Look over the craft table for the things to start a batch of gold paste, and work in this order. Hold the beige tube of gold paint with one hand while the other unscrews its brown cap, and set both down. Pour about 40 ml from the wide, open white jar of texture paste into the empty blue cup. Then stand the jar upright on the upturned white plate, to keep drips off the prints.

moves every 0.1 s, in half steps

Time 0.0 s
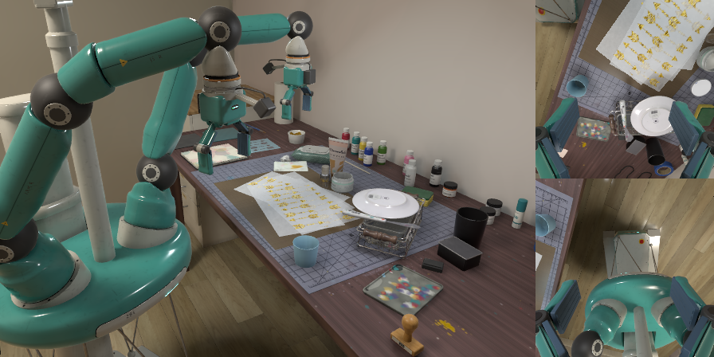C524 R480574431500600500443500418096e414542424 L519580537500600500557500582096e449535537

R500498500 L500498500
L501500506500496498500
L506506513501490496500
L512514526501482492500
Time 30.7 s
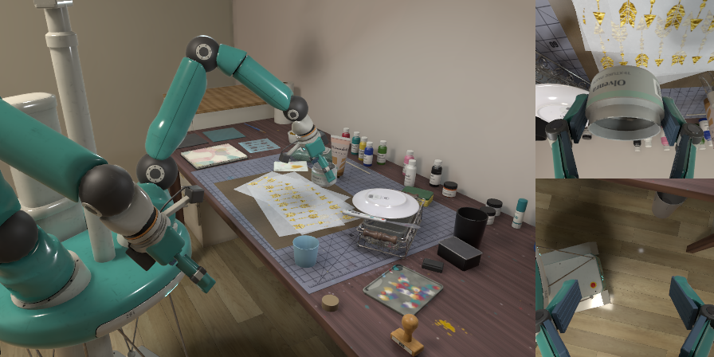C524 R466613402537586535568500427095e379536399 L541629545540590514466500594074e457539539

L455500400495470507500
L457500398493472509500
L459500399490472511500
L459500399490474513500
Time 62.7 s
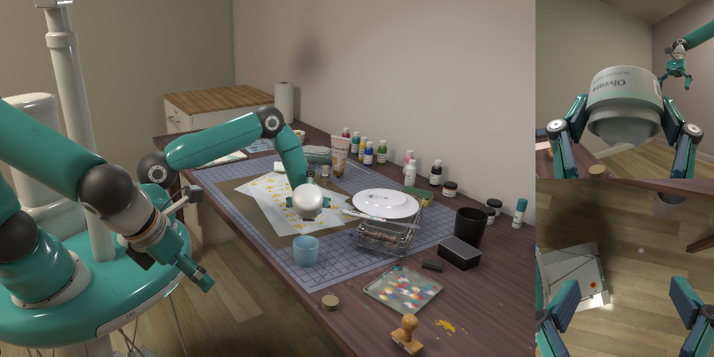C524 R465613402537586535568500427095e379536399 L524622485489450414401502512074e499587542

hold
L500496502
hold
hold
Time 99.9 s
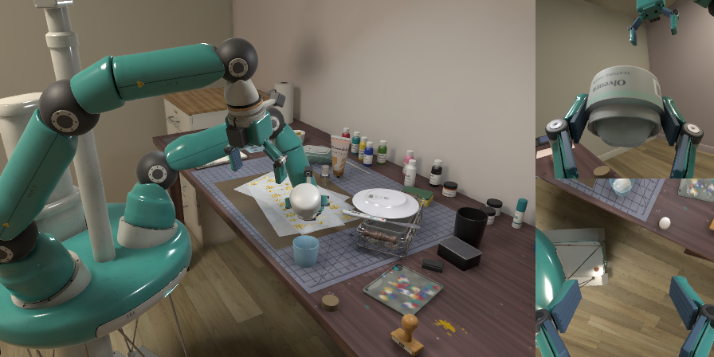C524 R495584442514597520582500443095e417544423 L523622486484450415401513511074e499587542

L504496499502500514500
L510496500502500525500
L508496501501500518500
hold
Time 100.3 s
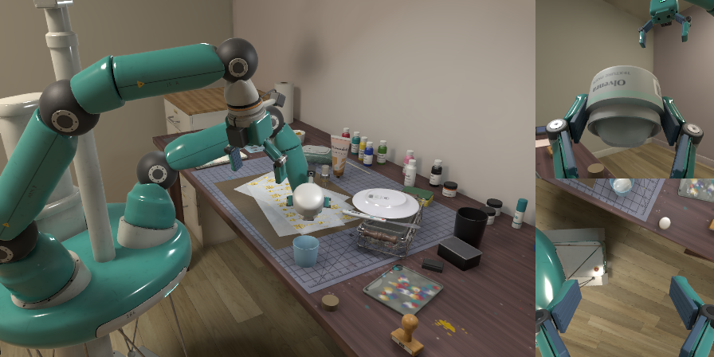C524 R495584442514597520582500443095e417544423 L524622486490450414401500511074e499586542

hold
hold
hold
hold
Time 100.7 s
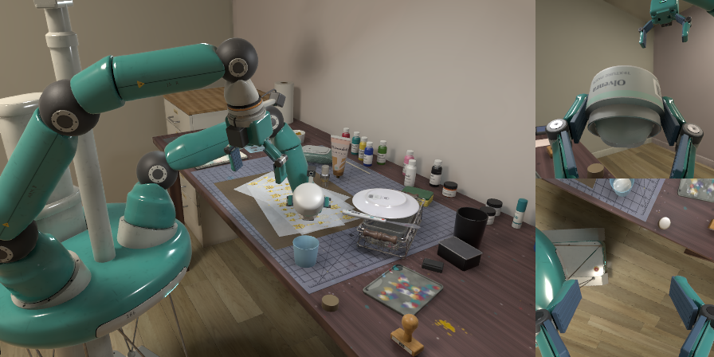C524 R495584442514597520582500443095e417544423 L524622486490450414401500511074e499586542

hold
hold
hold
hold
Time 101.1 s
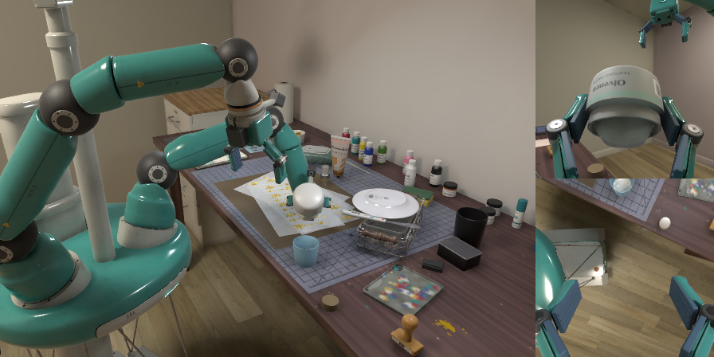C524 R495584442514597520582500443095e417544423 L524622486490450414401500511074e499586542

hold
L506498501502500514500
L512498504504500527500
L507498505503500521500
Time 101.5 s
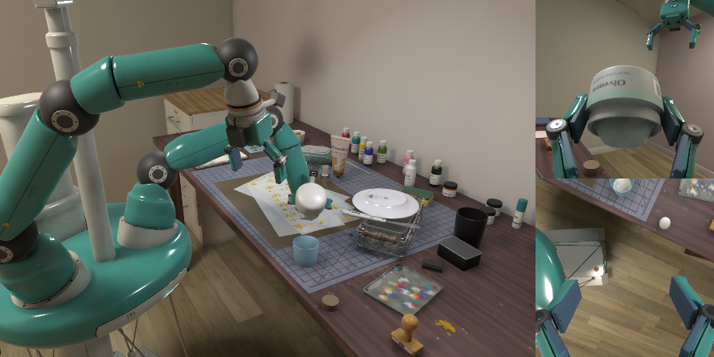C524 R495584442514597520582500443095e417544423 L526622487496450413401488512074e498586543

L502498502501500506500
L494496501498500488500
L488496502496500471500
L484498502495500465500
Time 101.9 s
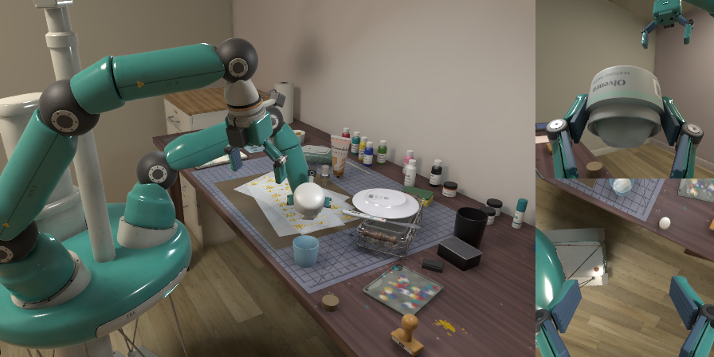C524 R495584442514597520582500443095e417544423 L524622487490450414401501511074e498586543

L486498502495500467500
L490496500497500479500
L496496499499500496500
L504496501502500514500
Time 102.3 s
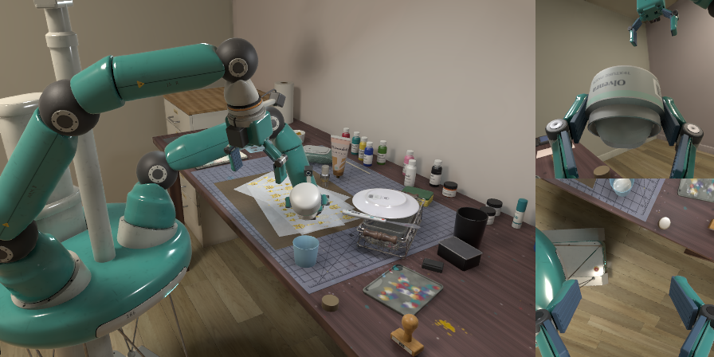C524 R495584442514597520582500443095e417544423 L523622487485450415401511511074e499587542

L510496500504500527500
L514496500503500533500
L514498498503500533500
L508498499503500521500
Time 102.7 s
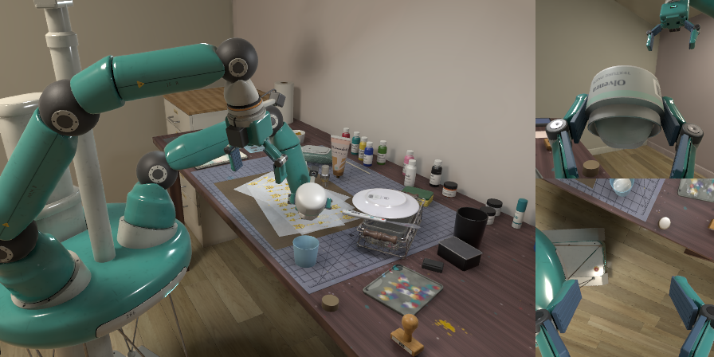C524 R495584442514597520582500443095e417544423 L526622487496450413401488512074e498586543

L500498500501500504500
L494496501498500488500
L488496502496500473500
L484498502495500465500
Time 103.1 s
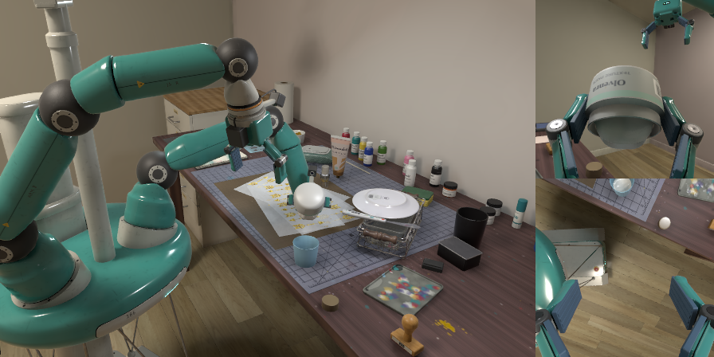C524 R495584442514597520582500443095e417544423 L524622487490450414401500511074e498586543

L486498502495500467500
L490498502497500479500
L496496501501500496500
L504496501502500514500
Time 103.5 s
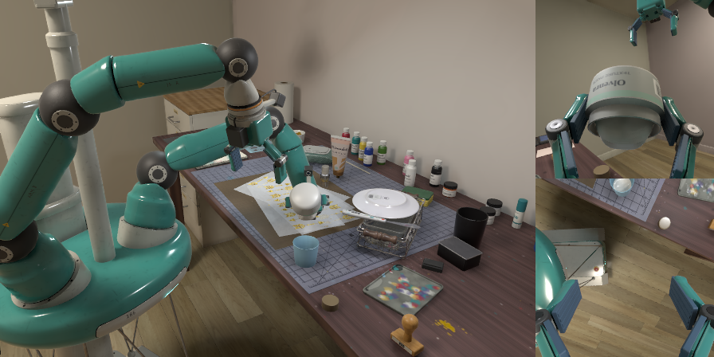C524 R495584442514597520582500443095e417544423 L523622487485450415401511511074e499587542

L510496498502500527500
L514496498503500533500
L514498500503500533500
L508498501503500521500
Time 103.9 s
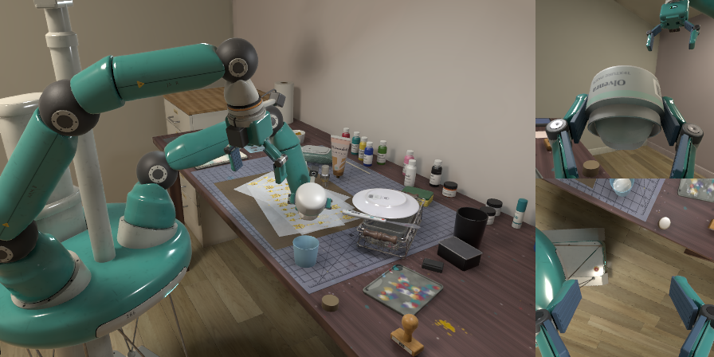C524 R494584442514597520582500443095e417544423 L526622487496450414401488512074e498586543

L500498500501500504500
L494496501498500486500
L488496502496500473500
L484498502497500467500
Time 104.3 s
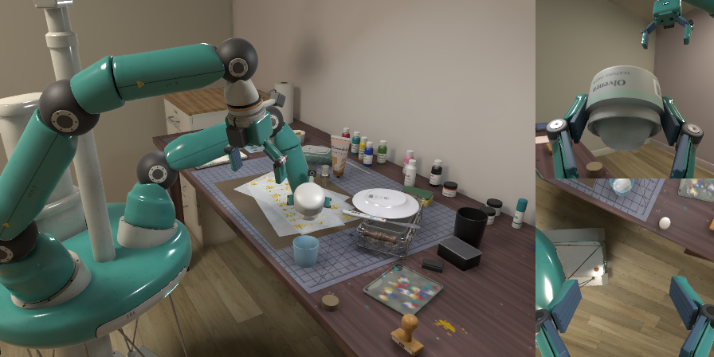C524 R495584442514597520582500443095e417544423 L524622487490450414401500511074e498586543

L484498502497500467500
L490496500497500479500
L498496500499500494500
L504496499500500512500
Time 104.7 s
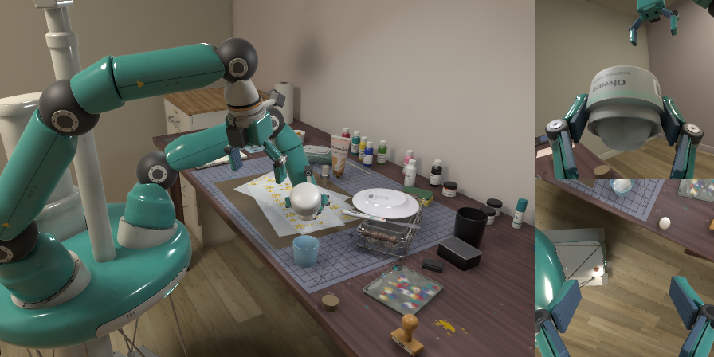C524 R495584442514597520582500443095e417544423 L523622487484450415401512511074e499587542

L510496500502500527500
L514496500505500535500
L514498500505500533500
L508498499503500521500
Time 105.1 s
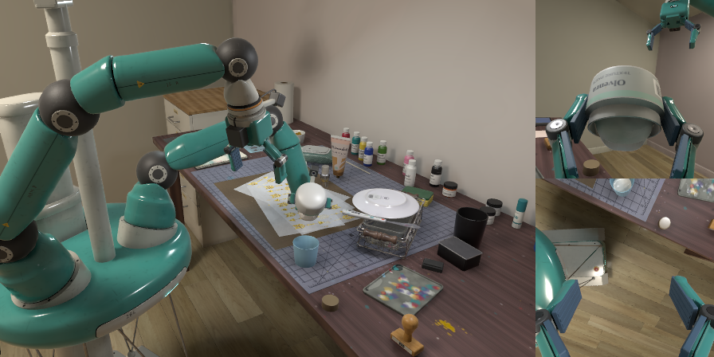C524 R494584442514597520582500443095e417544423 L526622487496450413401488512074e498585543

L500498500499500506500
L494496501498500488500
L488496502496500471500
L484498502495500465500
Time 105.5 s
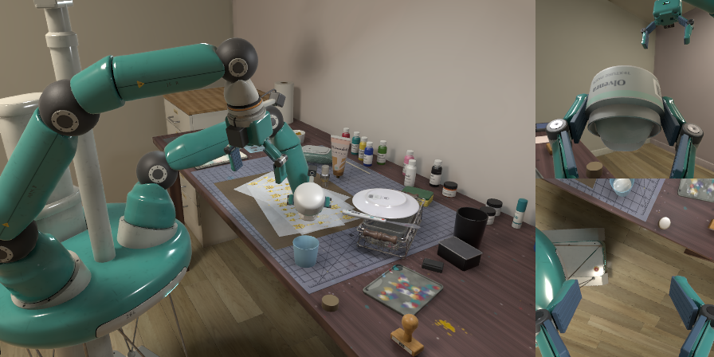C524 R495584442514597520582500443095e417544423 L524622487490450414401501511074e498586543

L484498502495500467500
L490496500497500479500
L498496502501500494500
L504496501502500514500
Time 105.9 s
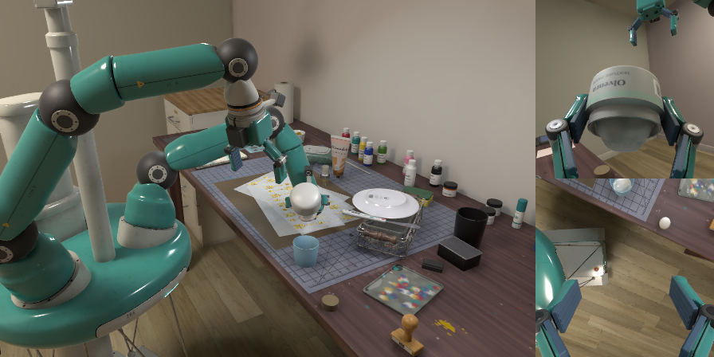C524 R495584442514597520582500443095e417544423 L523622487484450415401512511074e499587542

L510496500502500529500
L514498498503500533500
L514498498503500531500
L508498499503500521500
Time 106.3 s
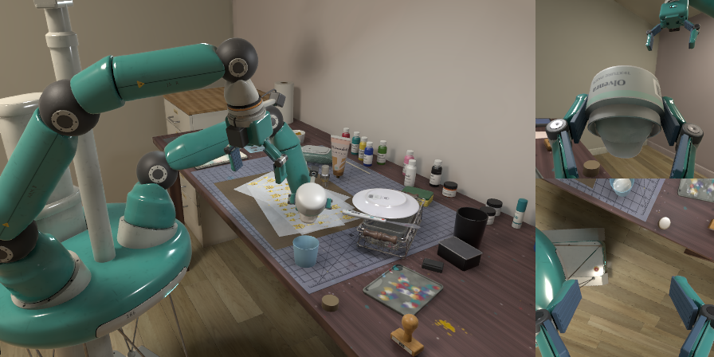C524 R495584442514597520582500443095e417544423 L526622487495450414401489512074e498586543

L500498500501500506500
L491496503498500488500
L488496502496500473500
L486498502497500465500
